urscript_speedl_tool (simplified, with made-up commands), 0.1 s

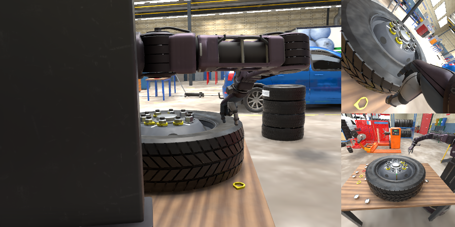R 214 211 1009, 9 100 1, -47 3 88, 36, tips 13 6 105, 13 72 106, 5 37 62, -8 34 55, -18 33 50. Base. Camera 463, -1 17 99, 100 3 0

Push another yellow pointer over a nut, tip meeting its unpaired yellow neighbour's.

speedl(in_tool([-0.038, -0.091, 0.087, -0.08, -0.22, -0.45]), a=5)
rq_move(163)
set_thumb([0.000, -0.017, 0.000])
set_index([0.000, 0.024, 0.000])
set_middle([0.000, 0.000, 0.000])
set_ring([0.000, 0.000, 0.000])
set_little([0.000, 0.000, 0.000])
set_base([0.000, 0.000, 0.00])
